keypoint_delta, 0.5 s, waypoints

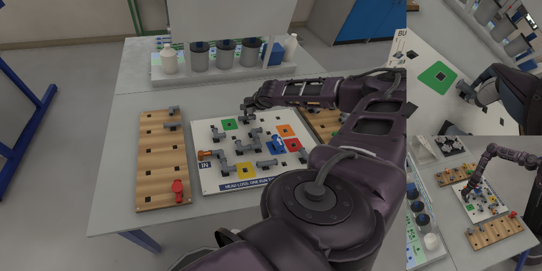R 173 530 516, 1 100 -6, -15 6 99, 8, tips 13 23 105, 13 50 106, 5 37 60, -8 34 53, -18 33 47. Base. Head -40 52. Camera 561, 0 78 62, 100 0 0

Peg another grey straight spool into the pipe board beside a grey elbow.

R500483500504498475496501523t500484499i500520499m500500502r500500502l500500501 B500500500
